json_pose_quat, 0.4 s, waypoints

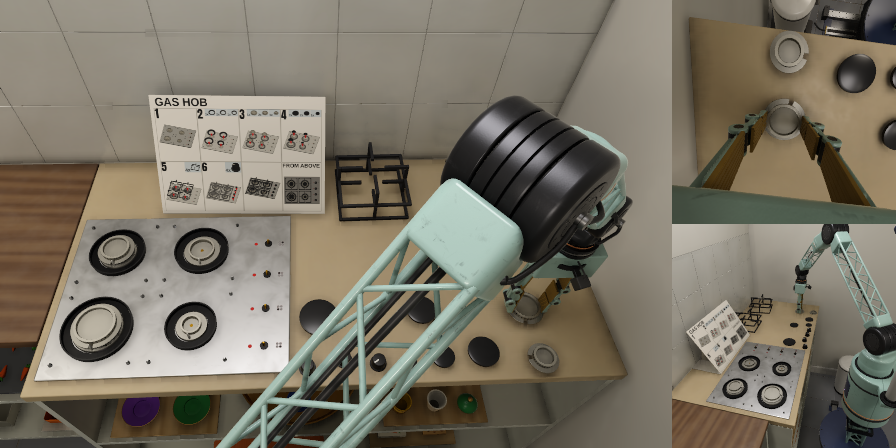R 564 -683 30, 0 0 -100, 0 100 0, 65. Camera 30 -201 1005, 61 -4 -79, -3 -100 3
{"arm": {"position": [0.564, -0.683, 0.030], "rotation": [0.000, -0.001, 1.000, 0.000], "gripper": 0.065}}

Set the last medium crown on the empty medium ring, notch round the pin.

{"arm": {"position": [0.570, -0.654, 0.070], "rotation": [0.000, -0.001, 1.000, 0.001], "gripper": 0.061}}
